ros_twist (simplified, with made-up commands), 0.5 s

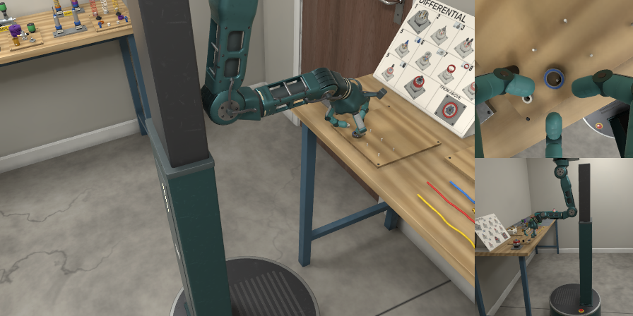R 399 43 39, 33 5 -94, -87 -38 -33, 42, tips 0 -30 137, 25 14 136, -25 14 136. Base. Camera -255 -895 830, 23 75 -63, 94 -35 -6

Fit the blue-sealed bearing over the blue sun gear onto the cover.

twist: {linear: {x: 0.017, y: 0.002, z: -0.017}, angular: {x: -0.04, y: 0.33, z: 0.00}}
gripper: {position: 0.038}
thumb: {thumb_x: 0.000, thumb_y: 0.007, thumb_z: -0.002}
index: {index_x: -0.007, index_y: -0.004, index_z: -0.002}
middle: {middle_x: 0.008, middle_y: -0.004, middle_z: -0.002}
cmd_vel: {linear: {x: 0.000, y: 0.000}, angular: {z: 0.000}}
